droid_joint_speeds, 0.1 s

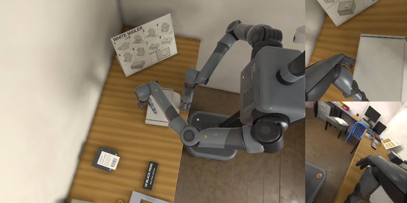R joints 10 50 -60 119 50 -44 -25, 330 -57 41, -6 1 -100, 16 99 0, 96, tips 17 -13 122, 29 106 123, 6 107 124, -18 105 122. L joints 58 16 -67 60 61 -80 12, 565 36 103, -47 42 -78, -58 51 63, 96, tips 17 13 122, 29 -110 122, 6 -107 125, -18 -107 121. Torso joints 802. Base. Camera 486 406 1309, 6 -33 -94, -99 -15 -1

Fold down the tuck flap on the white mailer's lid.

[0.10, 0.06, 0.06, 0.07, 0.13, -0.08, 0.03, 0.00, 0.000, 0.000, 0.000, 0.000, 0.000, 0.000, 0.000, 0.000, 0.000, 0.000, 0.000, 0.000, 0.03, -0.04, 0.00, -0.09, 0.05, -0.02, -0.10, 0.00, 0.000, 0.000, 0.000, -0.004, 0.012, 0.001, 0.000, 0.000, 0.000, 0.000, 0.000, 0.000, 0.000, 0.000, 0.000, 0.00]
